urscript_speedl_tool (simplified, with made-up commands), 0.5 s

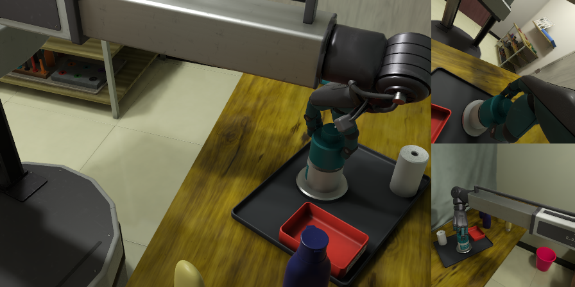R 190 539 648, 12 99 9, -55 0 84, 55, tips 15 12 122, 24 82 123, 6 82 123, -8 28 64, -17 31 56. Base. Camera 651, 0 65 76, 100 0 0

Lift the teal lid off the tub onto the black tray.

speedl(in_tool([-0.005, 0.000, -0.028, 0.01, 0.00, 0.08]), a=5)
rq_move(146)
set_thumb([0.000, 0.000, 0.000])
set_index([0.000, 0.000, 0.000])
set_middle([0.000, 0.000, 0.000])
set_ring([0.000, 0.000, 0.000])
set_little([0.000, 0.000, 0.000])
set_base([0.000, 0.000, 0.000])
